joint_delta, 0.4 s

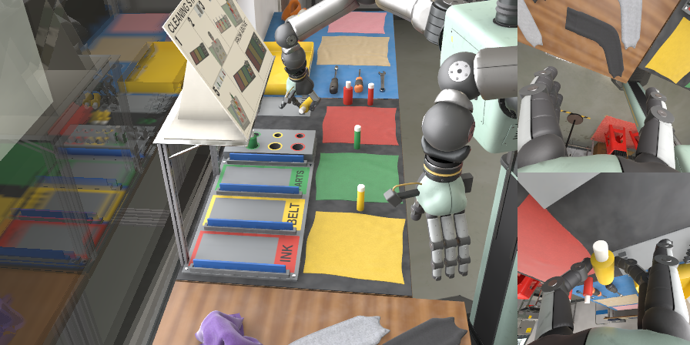R joints 99 76 -123 88 -82 -11 142, 373 -623 86, -21 -28 -94, 78 -62 1, 27, tips 0 -24 144, 23 83 144, 0 21 146, -23 79 144. L joints 2 131 8 124 -71 38 -138, 380 411 376, 0 0 -100, 0 -100 0, 126, tips 0 76 145, 23 -74 147, 0 -74 147, -23 -74 147. Torso joints 776. Base. Camera 765 1136 1097, -10 -81 -58, -98 17 -7

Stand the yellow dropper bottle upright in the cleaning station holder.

R535563542519512552460485t500514495i500506496m500479492r500499500 B500500500
